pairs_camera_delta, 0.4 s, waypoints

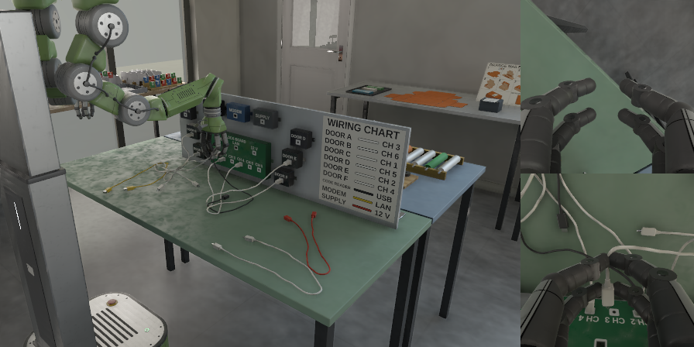R -170 -69 1579, 0 93 38, -83 -21 51, 0, tips 17 -3 146, 18 7 147, -18 12 146, -18 -11 145. L -797 -268 1949, 1 93 37, -6 -37 93, 24, tips 19 20 147, 18 -20 147, -18 -20 147, -18 21 147. Base. Camera 665, 0 -93 -37

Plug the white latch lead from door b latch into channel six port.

R: position x=+72 y=+46 z=-41 rotation rx=+0.0 ry=+6.2 rz=+1.9 grip=+1 thumb thumb_x=+1 thumb_y=+34 thumb_z=-26 index index_x=+0 index_y=-47 index_z=-39 middle middle_x=+0 middle_y=-45 middle_z=-34 ring ring_x=+0 ring_y=+44 ring_z=-33 | L: position x=+0 y=+0 z=-1 rotation rx=+0.3 ry=-0.5 rz=+0.1 grip=+1 thumb thumb_x=+0 thumb_y=+1 thumb_z=+0 index index_x=+0 index_y=+0 index_z=+0 middle middle_x=+0 middle_y=+0 middle_z=+1 ring ring_x=+0 ring_y=+0 ring_z=+0 | base forward=+0 left=+0 turn_left=+0.0
